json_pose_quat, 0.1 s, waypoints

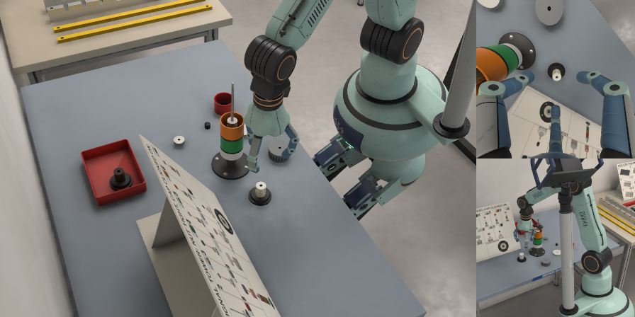R 391 159 911, -1 2 -100, -14 99 2, 76, tips 0 -46 146, 40 23 146, -39 23 147. Base. Camera 768 804 1712, -29 -61 -74, -91 41 2
{"arm": {"position": [0.391, 0.159, 0.911], "rotation": [0.006, 0.073, -0.997, -0.012], "gripper": 0.076, "thumb": [0.000, -0.046, 0.146], "index": [0.040, 0.023, 0.146], "middle": [-0.039, 0.023, 0.147]}, "base": [0.000, 0.000, 0.000]}

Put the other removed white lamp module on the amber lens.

{"arm": {"position": [0.403, 0.173, 0.873], "rotation": [0.003, 0.072, -0.997, -0.001], "index": [0.040, 0.023, 0.147], "middle": [-0.040, 0.023, 0.147]}}
